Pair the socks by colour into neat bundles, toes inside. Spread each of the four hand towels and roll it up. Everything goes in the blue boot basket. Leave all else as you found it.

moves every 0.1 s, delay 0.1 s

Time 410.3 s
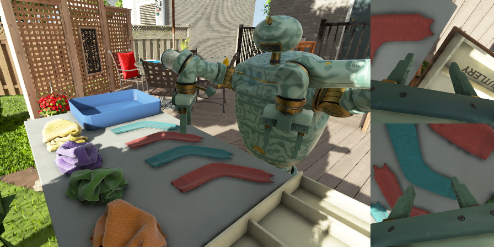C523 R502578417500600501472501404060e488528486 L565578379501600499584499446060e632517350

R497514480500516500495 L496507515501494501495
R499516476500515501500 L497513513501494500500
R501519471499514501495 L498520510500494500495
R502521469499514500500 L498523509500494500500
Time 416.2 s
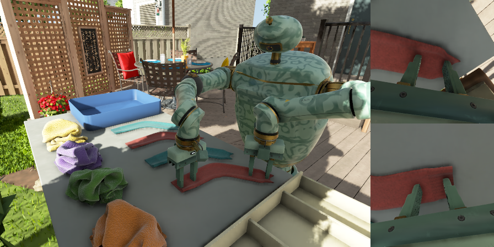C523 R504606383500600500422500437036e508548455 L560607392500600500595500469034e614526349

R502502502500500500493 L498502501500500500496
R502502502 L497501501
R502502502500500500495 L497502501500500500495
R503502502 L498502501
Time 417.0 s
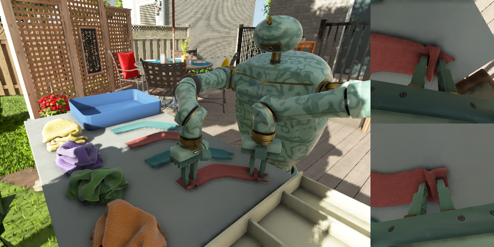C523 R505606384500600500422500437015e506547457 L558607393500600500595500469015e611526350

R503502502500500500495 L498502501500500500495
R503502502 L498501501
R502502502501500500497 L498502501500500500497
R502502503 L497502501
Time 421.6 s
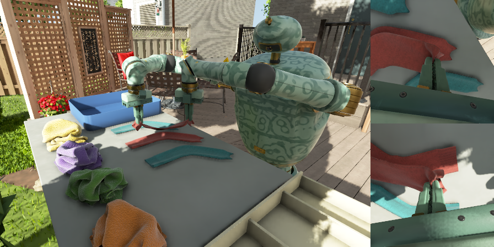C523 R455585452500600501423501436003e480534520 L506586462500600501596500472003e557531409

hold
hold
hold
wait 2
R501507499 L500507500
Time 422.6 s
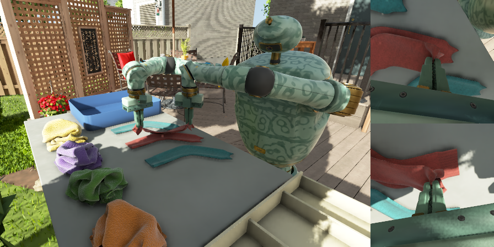C523 R455592451501600500423501436003e480537519 L506593461500600501596500472003e556535408

R501516496 L501516500499501500500e498516498
R501514496 L500514499e498513500
R502512497 L500512500
R502510497 L501511500
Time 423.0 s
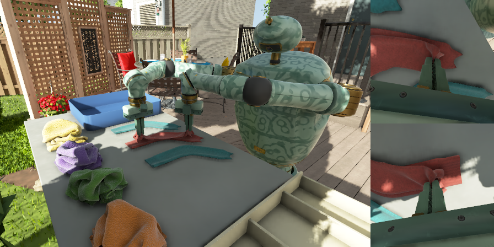C523 R456599449501600500423500436003e479541517 L505599461500600500596500471003e555541407

R502510498 L501510500
R501510498 L501511500
R501510497500500500510 L501510500500500500510
R500506497500500500506 L502505500500500501506
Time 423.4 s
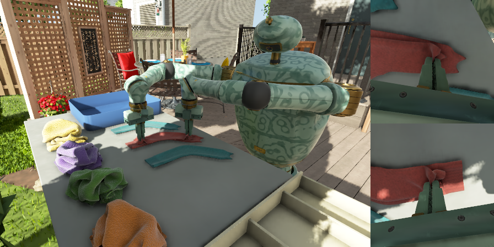C523 R456603448501600500423500436003e479543516 L506604461500600500596500471009e555544407

R499501498500500500510 L504501499
R498499498 L504500499500499500506
R498499498500500501515 L504500499500500500515
R498500498 L504499499500500500500
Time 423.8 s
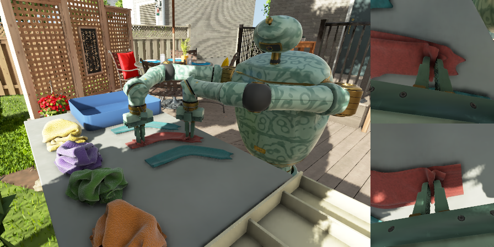C523 R455604447501600500423501436009e479543515 L507605461500600500596500472024e555544405

R498499498500500500523 L504499499500500500508
R498499498 L504499499
R497499498500500500508 L504499499500500500508
R497499498 L504499499
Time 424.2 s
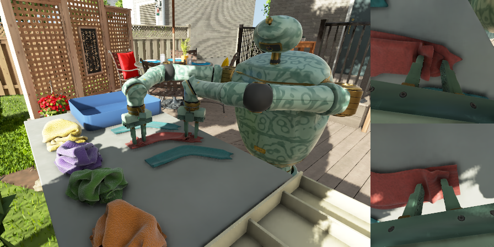C523 R454605446500600500423500436040e479543513 L508605460500600500596500472040e556544404

R498499498 L504500499
hold
hold
hold
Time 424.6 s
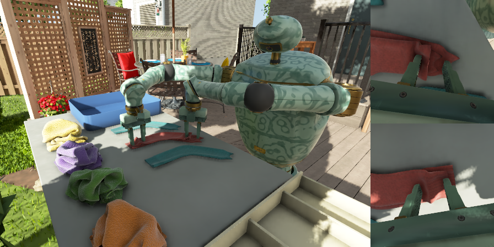C523 R453604445500600500423500436040e479543512 L509605460500600500596500472040e556543403

R500493500499500500497 L501493500
R500487500 L501486500500501500497
R501484500500501501500 L501484501500502500500
R501484500 L501484501
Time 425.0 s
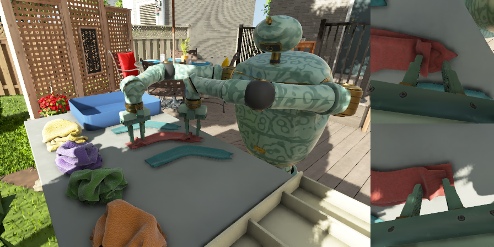C523 R453600445500600500423500437037e479541513 L510601460500600500595500470037e556541403

R501484500500501500500 L500484500500501499500
R500485500 L500485500500502499500
R500491500500500500497 L501491501
hold
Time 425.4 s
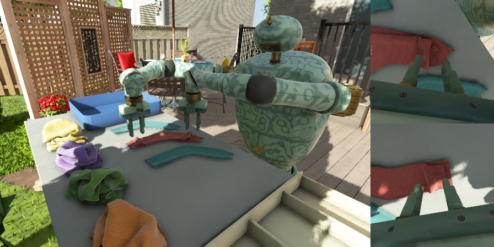C523 R453595445500600500422500437037e479538513 L510595460501600500595500468037e557537404

hold
hold
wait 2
B500497500
B500488500
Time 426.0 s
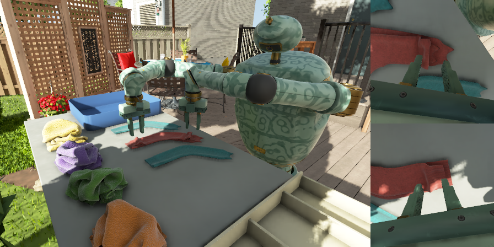C523 R453595445500600500422500437034e479538513 L510595460501600500595499468037e556537404

B500476500
B500465499
B500456499
B500452500
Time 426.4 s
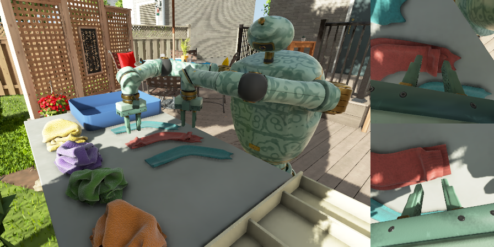C523 R445595455500600500422500437034e470538525 L502595470501600500595500468037e547537416

B500451500
B500452499
B500458499
B500467500
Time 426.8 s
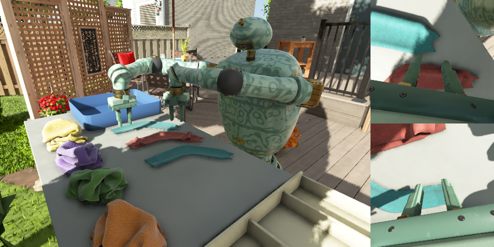C523 R432595472500600499422500438034e458538541 L489595487501600500595499468037e535537431

B500479500
hold
hold
hold
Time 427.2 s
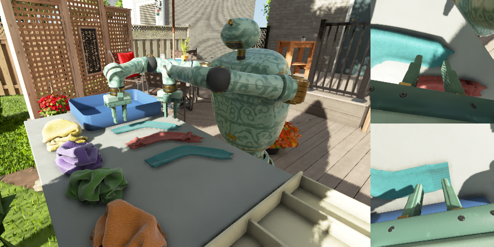C523 R428595477500600499422500438034e454538545 L484595492501600500595499468037e531537436

hold
hold
hold
R501500500 L501501500500500500497
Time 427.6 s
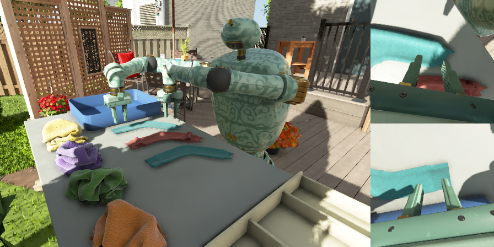C523 R428595477500600500422500438034e454538545 L484595492501600500595499468037e531537436

R500507502 L500508499
R499515505 L499515497
R498518505 L499517496500500501500
R499518504 L500518497500499501500
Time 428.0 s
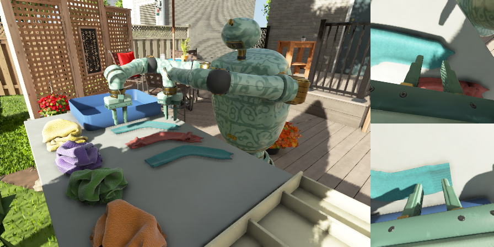C523 R427599478500600500422500438034e454541546 L484600491501600500595499468034e531541435

R500514503 L500515498
R500511502 L500511500
R500506501 L500506500
hold
